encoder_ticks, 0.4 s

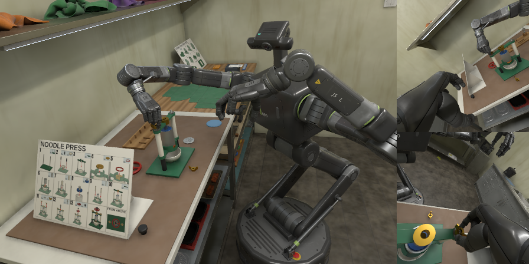R joints 115 28 -88 53 132 -96 -71, 571 -151 249, -1 -1 -100, -26 97 0, 7, tips 16 31 124, 16 61 125, 7 45 63, -10 43 56, -22 42 51. L joints 127 69 -72 108 111 -74 7, 440 236 384, 22 -20 -95, -71 64 -30, 66, tips 15 -6 124, 24 -87 125, 7 -88 125, -10 -41 66, -21 -39 60. Torso joints 187. Base. Camera 830 823 736, -36 -80 -48, -88 46 -10
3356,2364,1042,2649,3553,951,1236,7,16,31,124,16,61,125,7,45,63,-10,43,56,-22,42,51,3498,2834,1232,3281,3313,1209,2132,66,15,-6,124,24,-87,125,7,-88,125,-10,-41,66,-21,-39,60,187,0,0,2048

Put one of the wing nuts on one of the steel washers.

3358,2362,1047,2640,3553,946,1233,7,16,30,124,16,61,125,7,45,63,-10,43,56,-22,42,51,3498,2834,1232,3281,3313,1209,2132,66,15,-6,124,24,-87,125,7,-88,125,-10,-41,66,-21,-39,60,187,0,0,2048
